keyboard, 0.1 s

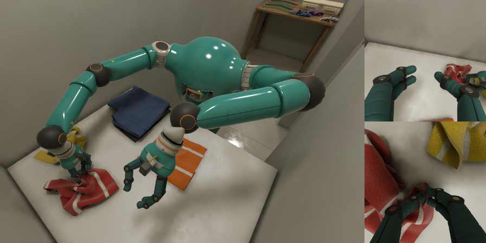R -393 660 297, -2 100 2, 9 -2 100, 0, tips 0 -8 146, 12 8 146, -12 9 147. L -108 443 136, -52 70 -48, -79 -19 58, 36, tips 0 27 145, 12 -26 146, -12 -26 147. Base. Camera 1490, 2 76 65, 100 -2 0

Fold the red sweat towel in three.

R> d1 r13 s1 L> d1 w4 x1
